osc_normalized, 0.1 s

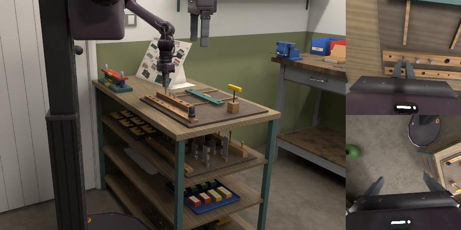R 337 -372 1235, 0 0 -100, 0 100 0, 110. L 359 381 910, 0 0 -100, 35 -94 0, 11. Base. Camera 80 -1381 1361, 17 93 -33, 98 -17 1

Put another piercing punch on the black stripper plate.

[0.000, 0.000, 0.000, 0.000, 0.000, 0.000, -0.99, -0.006, 0.011, 0.058, 0.003, 0.006, 0.014, 1.00, 0.000, 0.000, 0.000]
